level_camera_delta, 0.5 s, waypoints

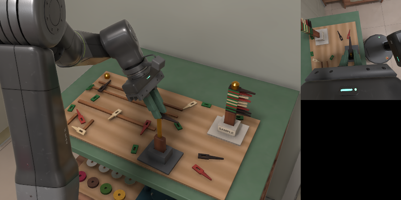R -4 633 670, 40 88 -26, -54 0 -84, 16. Base. Camera 1655, -3 66 75, 100 4 0

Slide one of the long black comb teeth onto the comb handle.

R500577500500500500485 B500500500
